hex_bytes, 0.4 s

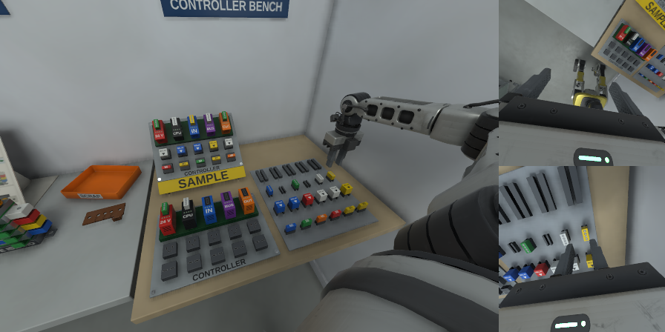R 305 386 507, 0 100 -1, 95 0 30, 30. L -331 1 76, 0 100 0, 81 0 58, 110. Base. Head -36 38. Camera 473, 0 62 78, 100 0 0

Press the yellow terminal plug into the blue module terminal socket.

80087092380A814803BAD800800800800800800000800800800800800
